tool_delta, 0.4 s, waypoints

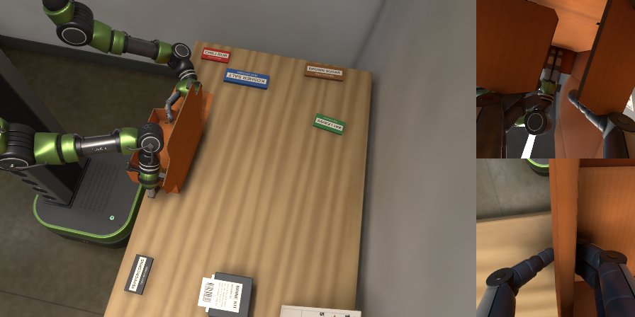R -233 1172 446, 2 100 6, 22 -7 97, 3, tips 0 -8 142, 12 13 145, -12 11 146. L -172 1115 667, -25 15 -96, 96 15 -23, 33, tips 0 24 145, 12 -26 147, -12 -26 146. Base. Camera 1200, 2 91 42, 100 -2 0

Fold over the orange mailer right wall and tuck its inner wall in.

R499499503503500500497t500522488i500481491m500477489 L507499503501498496502t500502500i500500500m500500500 B500500500
